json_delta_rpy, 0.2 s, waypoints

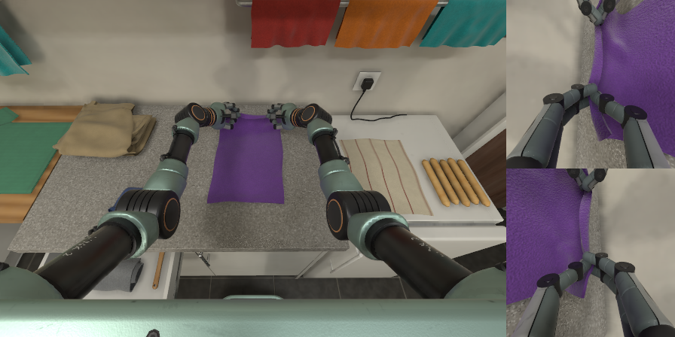R 770 -70 227, 67 48 -56, 64 0 77, 0, tips 0 -8 146, 12 -3 145, -12 4 147. L 771 67 229, 67 -49 -56, -64 0 -77, 0, tips 0 8 144, 12 1 144, -12 -6 146. Base. Head 0 56. Camera 126 0 829, 55 0 -83, 0 -100 0

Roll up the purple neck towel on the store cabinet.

{"right": {"position": {"x": -0.2, "y": 0.0, "z": -10.6}, "rotation": {"roll": 0.0, "pitch": -0.2, "yaw": 0.0}, "thumb": {"thumb_x": 0.0, "thumb_y": 17.4, "thumb_z": -9.2}, "index": {"index_x": 0.0, "index_y": -8.7, "index_z": -4.5}, "middle": {"middle_x": 0.0, "middle_y": -14.8, "middle_z": -7.3}}, "left": {"position": {"x": 0.8, "y": 0.0, "z": -11.7}, "rotation": {"roll": 0.1, "pitch": 0.1, "yaw": 0.0}, "thumb": {"thumb_x": 0.0, "thumb_y": -11.1, "thumb_z": -5.4}, "index": {"index_x": 0.0, "index_y": 5.1, "index_z": -2.5}, "middle": {"middle_x": 0.0, "middle_y": 11.2, "middle_z": -5.3}}}
